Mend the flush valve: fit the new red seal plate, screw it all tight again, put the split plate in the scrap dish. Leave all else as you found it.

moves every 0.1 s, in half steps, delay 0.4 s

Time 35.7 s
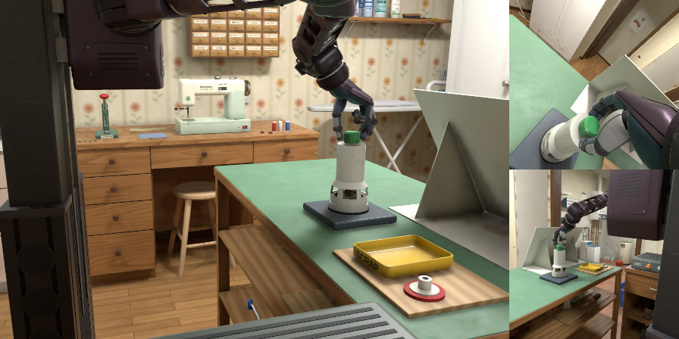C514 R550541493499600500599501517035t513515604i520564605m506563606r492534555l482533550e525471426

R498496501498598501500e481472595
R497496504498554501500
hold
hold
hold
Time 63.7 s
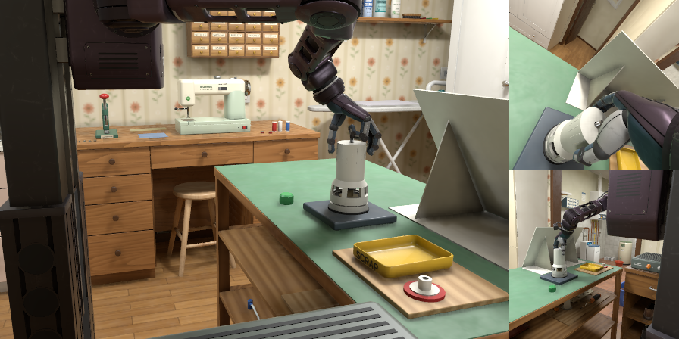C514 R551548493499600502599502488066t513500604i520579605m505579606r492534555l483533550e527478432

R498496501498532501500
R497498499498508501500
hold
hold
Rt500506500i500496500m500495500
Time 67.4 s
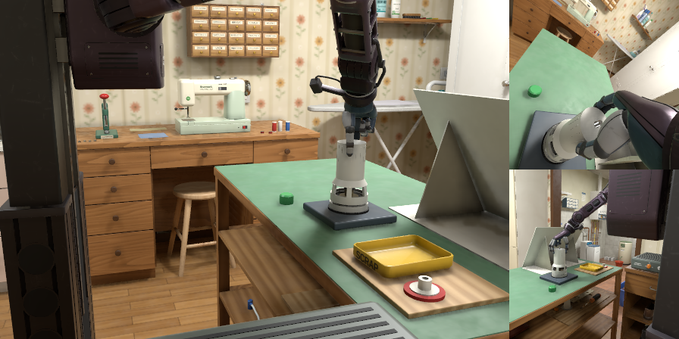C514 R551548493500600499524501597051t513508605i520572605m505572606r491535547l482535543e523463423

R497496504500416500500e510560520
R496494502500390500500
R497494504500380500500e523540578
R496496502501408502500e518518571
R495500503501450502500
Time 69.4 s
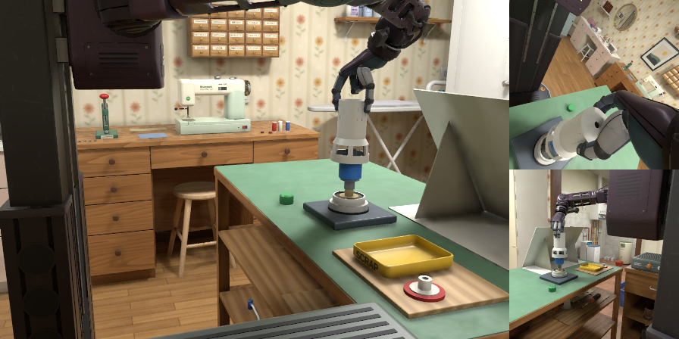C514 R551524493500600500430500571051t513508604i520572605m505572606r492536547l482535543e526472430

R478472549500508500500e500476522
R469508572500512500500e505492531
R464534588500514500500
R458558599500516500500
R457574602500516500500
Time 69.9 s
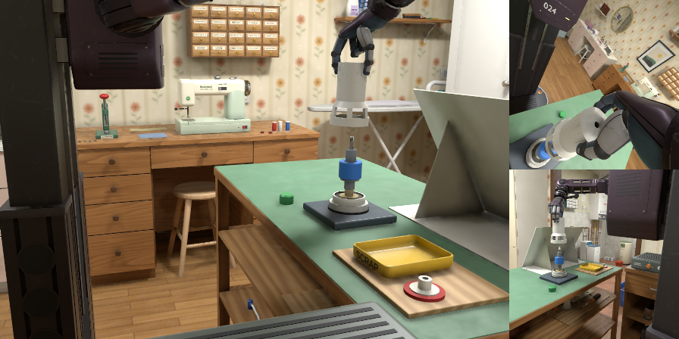C514 R549507496500600500431500573051t513508604i520572605m505572606r492536547l482535543e525461431

R458584599500516500500e510530564
R458592595502514499500e508534570
R460596590502514499500e506548571
R464602583502514499500e505570567
R471602571501512497500
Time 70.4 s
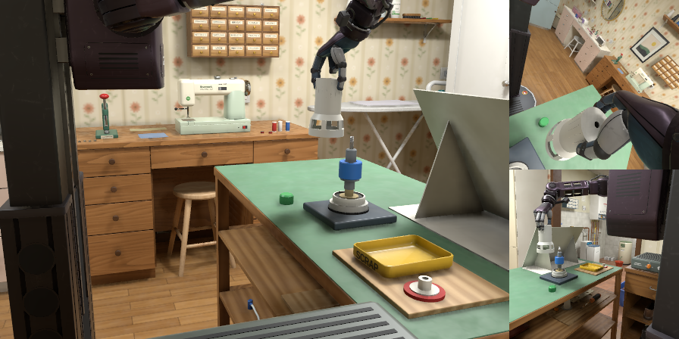C514 R541519518500600499441500580051t513508604i520572605m505572606r492536547l482535543e527463442

R475598557501510497500
R483584538
R488568522
R495550507502502499500
R496536502e497522508
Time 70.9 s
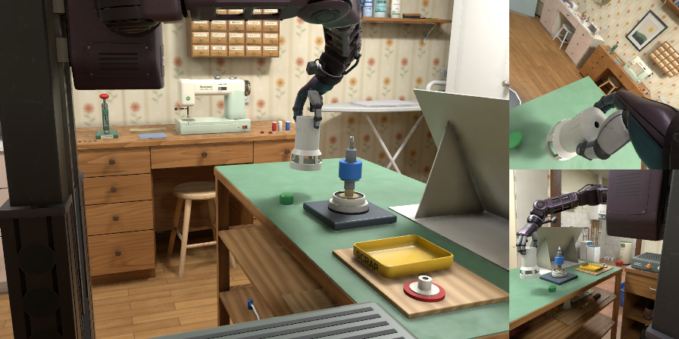C514 R533543538500600499450500586051t513508604i520572605m505572606r492536547l482535543e528476459

R497520499
R498508501
hold
hold
hold
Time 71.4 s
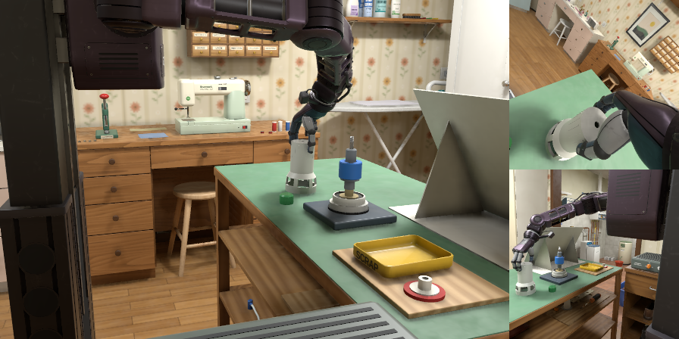C514 R531557542500600500452500587051t513508604i520572605m505572606r492536547l482535543e527487465

Rt501511499i499495500m500494499
Rt500499500i500501500m500501500
Rt500498500i500502500m500502500
Rt500496500i500504500m500504500
Rt500491500i500508500m500508500r500499502l500499502
Rt499492500r500499503l500499503
Rt499496500i500502500m500502500r500498506l501498504
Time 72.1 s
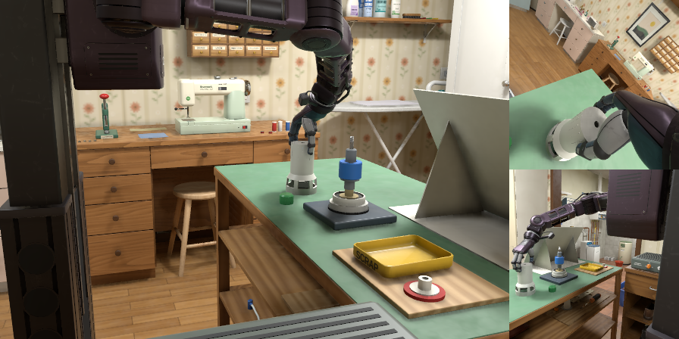C514 R531557542500600500452500588052t513507604i520572605m505572606r492536547l482535543e527487465

Rr500500504l501499504
Rr500500502l500500503
Rt500501500r500500502l500500502
R498484501l500499502
R498464501
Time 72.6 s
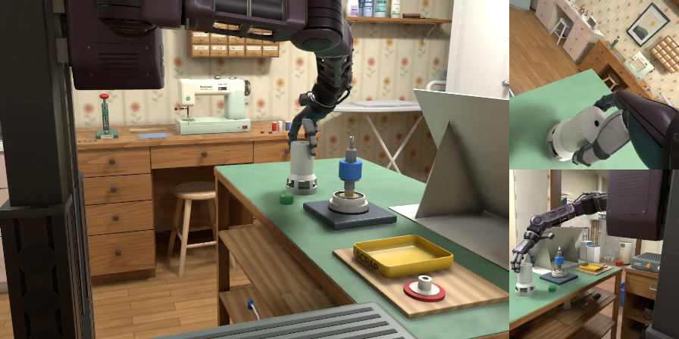C514 R531557542500600500452500588069t513498604i520580605m505580606r492535550l482534545e527487465

R500444496500504500500r500500502l500500501
R501434488500510500500
R509434469500524500500e507432456
R520442445500544500500e506424436
R527454426500560500500e499416418
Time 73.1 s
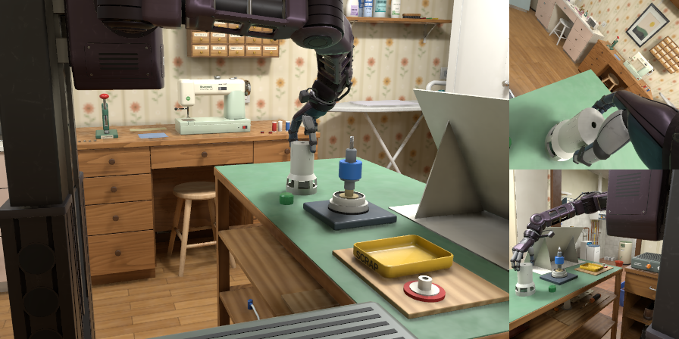C514 R531554542500600500452500588067t513500604i520579605m505579606r492534554l482532549e527485464

R530464418500568500500e487404426
R529474420500568500500e475390459
R527480428499562503500e465386493
R525484434499556503500e462398513
R517490449498542501500e473438505
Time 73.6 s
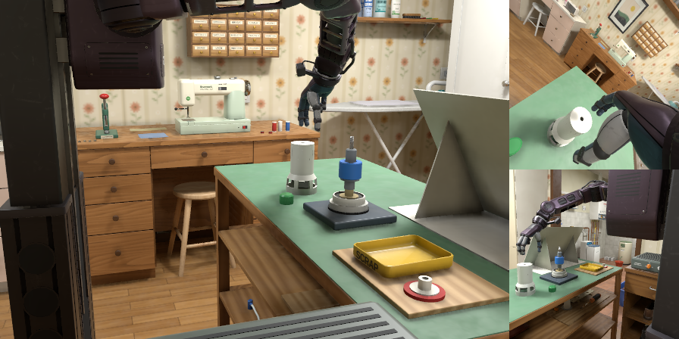C514 R535540532501600500477500597066t513500604i520579605m505579606r492534555l482533550e528468452

R510494466498528501500e489478483
R507498479500522500500e503512462
R510496479500520500500e509528446
R508496480500518500500
R506496481500518500500
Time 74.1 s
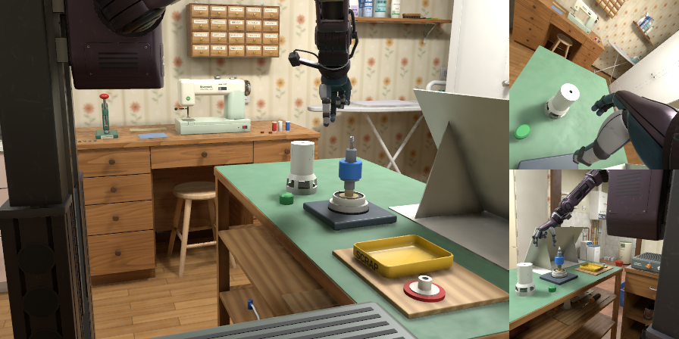C514 R542536514500600500526500597066t513500604i520579605m505579606r492534555l482533550e521445447

R506498481499518498500e505528457
R508496480499518498500e503528458
R513496464500532500500e500540437
R522494442500550500500e494552422
R524496432500556500500e489544425
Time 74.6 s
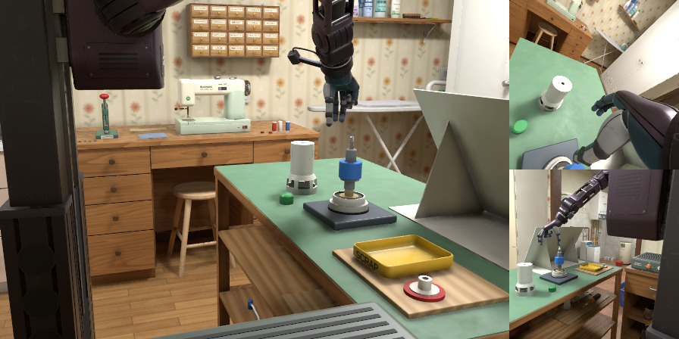C514 R544535509500600500542500591066t513500604i520579605m505579606r492534555l482533550e522450437

R521496440500548500500
R513498464500532500500
hold
hold
hold
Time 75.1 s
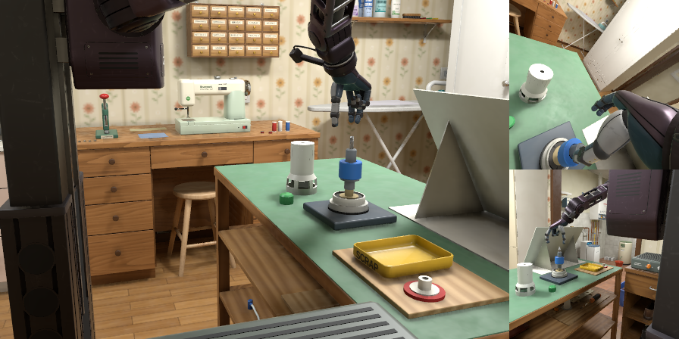C514 R549534498500600500568500573066t513500604i520579605m505579606r492534555l482533550e522459421

hold
R498522501t500508500i500492500m500492500
R498546501t500512500i500488500m500488500
R498558501t500512500i500488500m500489500
R499558503t500501500i500499500m500499499e513534512
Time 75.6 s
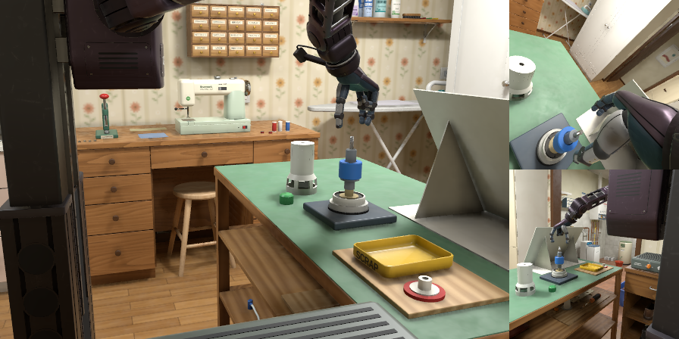C514 R551534493500600500578500563066t513500604i520579605m505579606r492534555l482533550e521461418

R499552503t500507500i500497500m500497499e511532512
R496544502t500503500i500496500m500496500e506532504
R496530500i500495500
Rt500503500m500498500
Rt501513498i499494499m500494499r500500499l501500499
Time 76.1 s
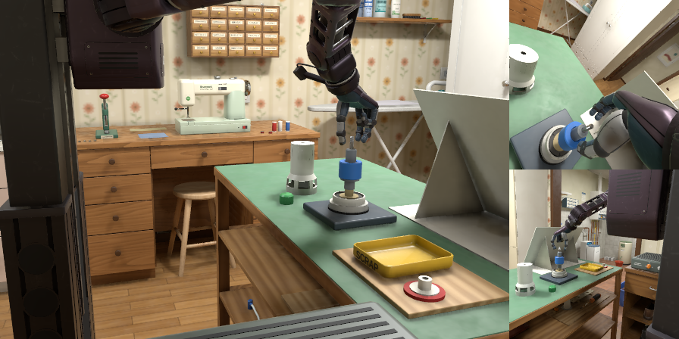C514 R551544493500600500578500563044t513511605i520567605m505568606r492534555l482533550e523468419

Rt500504499i500497499m500497499r500499500l501500500
Rt500498500i500501500m500501500
Rm500503501l500500501
Rt500502501i500497501m500496501
Rt500504500m500495500
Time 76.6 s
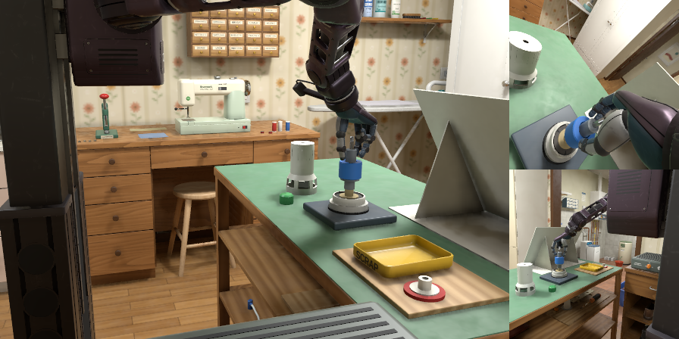C514 R551550493500600500578500563033t513517604i520563605m505563605r492534555l482533550e524472420

Rt500505500i500495500m500494500
Rt500505500i500494500m500494500
Ri500494500m500495500
Rt500504500i500494500m500494500
Rt500504500i500494500m500494500
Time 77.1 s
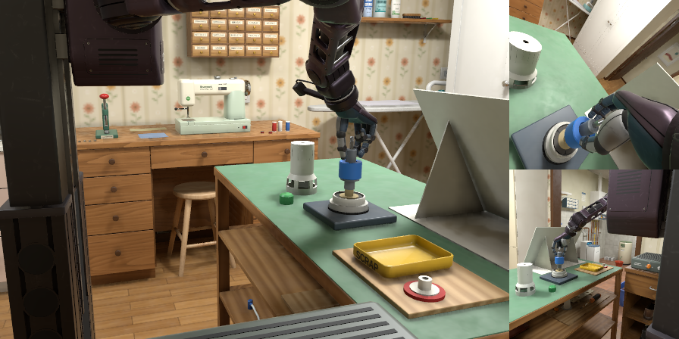C514 R551550493500600500578500563028t513519605i520560606m505560606r492533555l482533550e524472420

Rt500499500i500499500m500494500
Rt500504499i499496499m500498499
Rt501510497i499494497m500497497r500501499l500500498
Rt501516495i499491497m500495496r500500497
Rt501511497i499494498m500496498l501500498
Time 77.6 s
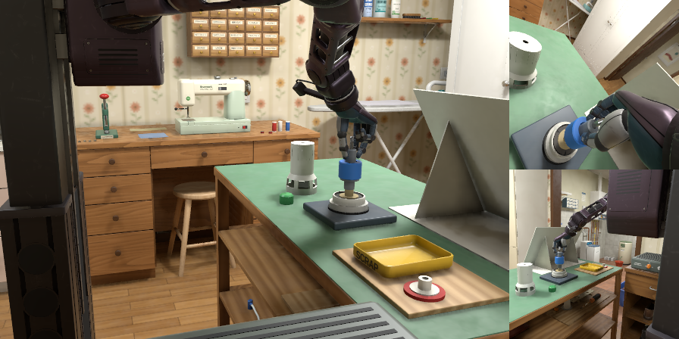C514 R551550493500600500578500563016t513524605i520553606m505552606r492533555l482533550e524472420

R498494501r500500498l501500498
R498476501i498493498r500500498
R498452501t501511497m499495498r500500498l500500498
R497432504i499493498r500500498l500500498
R497422504r500500498
R496418502t502512497i499492498m500495498r500500498l500500498e485436496
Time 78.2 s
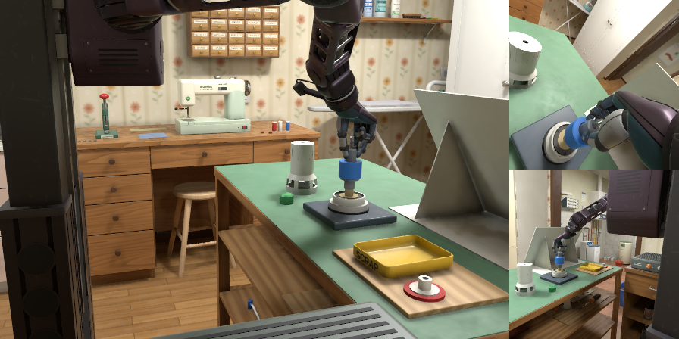C514 R551550493500600500578500563015t513525604i520552606m506552605r492534552l483533547e524472420

R496418502498500501500t502513496r500501498
R499418503l500501498
R498420505t501514496i498492497m500494498
R499430512i498491497r500501499
R503446523m500494497l500501499
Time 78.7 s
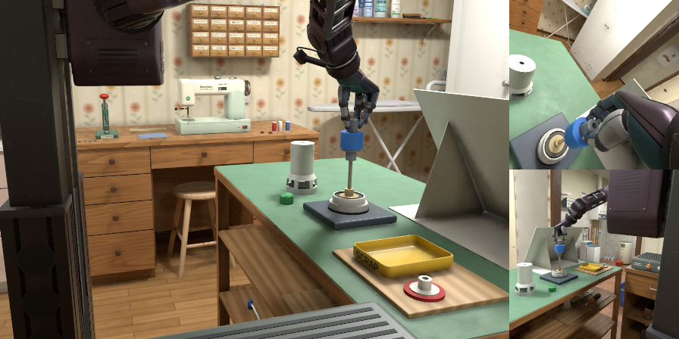C514 R551533493500600500578500563014t513525604i520552606m505551605r492533549l482533545e521461418

R509478545
R515510566e523500564
R519544582r499501499e535522583
R523568589e538542593
R520586588e537562591
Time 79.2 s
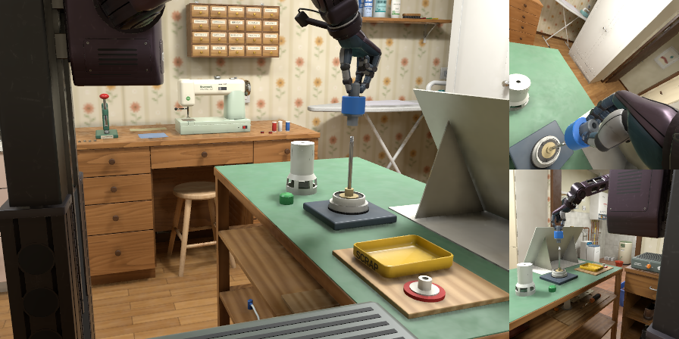C514 R552516496500600500578500563014t513525604i520552606m505551605r492535548l482534543e518449419

R519596582e531572592
R515606575e524582587
R514612567
R511608553e509606554
R508602538
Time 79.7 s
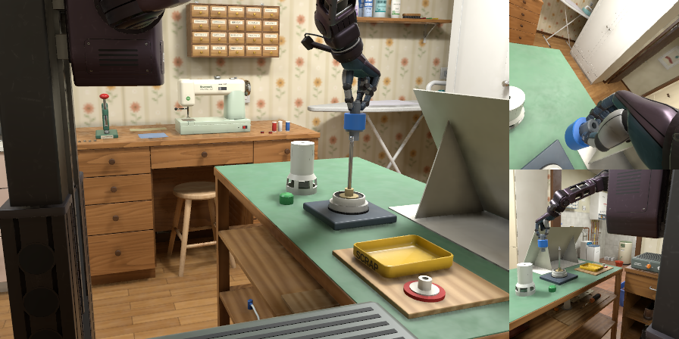C514 R557530515499600499578501563014t513525604i520552606m505551605r491536547l482535542e525456438

R504586521e497598517
R500568509
R499550503
R498536501
R498520501
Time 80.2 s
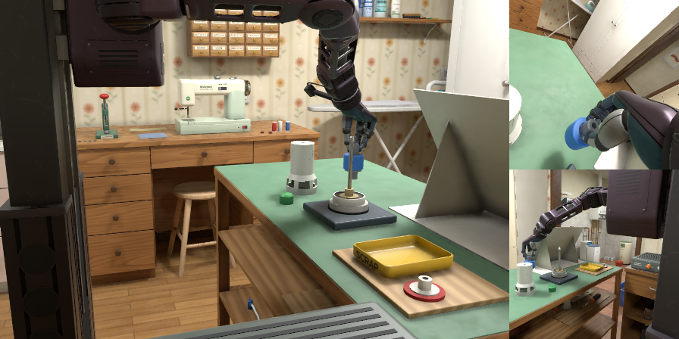C514 R560556529499600499578501563014t513525604i520552606m505551605r491536547l482535542e529478455

hold
hold
hold
Rt501507498i499496499m500497499
Rt501500500i500499500m500499500
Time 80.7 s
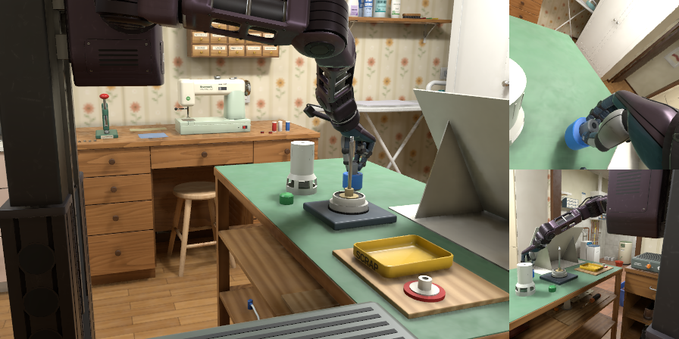C514 R560566530500600500578501563014t513525604i520552606m505551605r491536547l482535542e527490457

Rt500498500i500502500m500502500
Rt500496500i500504500m500505500
Rt500493500i500510500m500509500r500500501l500500501
Rt500493500i500508499m500509500r500497503l500499502
Rt500497500i500505499m500505500r500498505l501498505
Ri500501500r500499503l500499503
Rr500500502
Rr500501503l500500501
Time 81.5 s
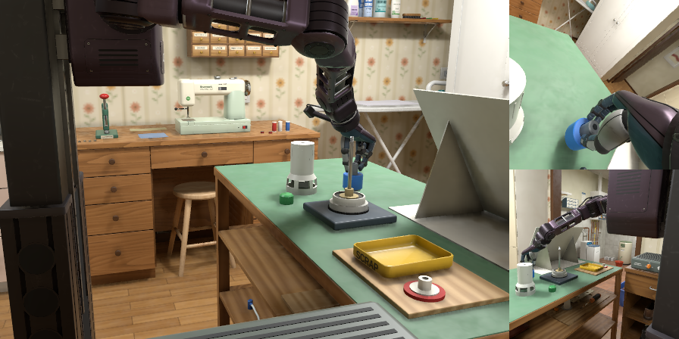C514 R560566529500600500578500563027t513519604i520559606m505558605r491536547l482535543e527490457

R498486501i500499500
R498466501r500501503l501500501
R496440493503502501500r500500502l501500501
R493420481505508502500l500500501e508448462
R490410458510518506500l500500501e506442436
R486408433517528512500l500500501
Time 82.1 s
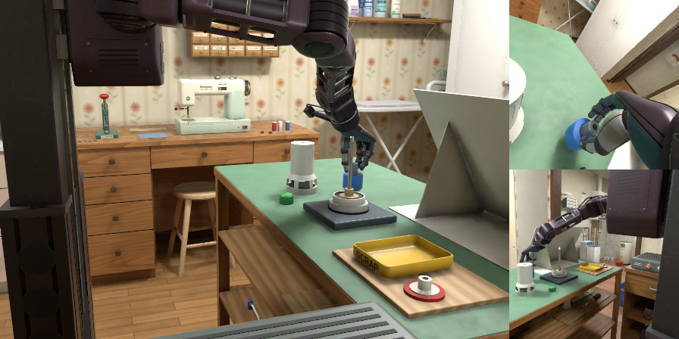C514 R560565529500600500578500563031t513517604i520561606m505561605r491534553l482533547e528489457

R483416412523534515500l500500501
R479424401526540516500e480470371
R477442397528542515500l500500501e469480372
R476462395530542512500l501500501e458500373
R476490400530540510500e452524383
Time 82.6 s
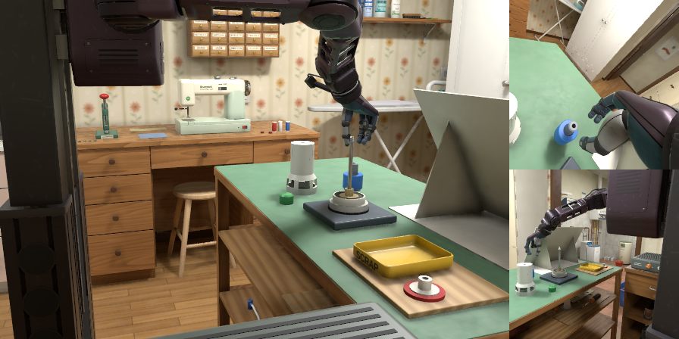C514 R559547522496600507584499554031t513517604i520561606m505561605r491534555l482533548e529478444

R478516408526538507500
R482548424522532504500
R486576442517524503500
R490588462512516501500
R495584480505508502500e487548491
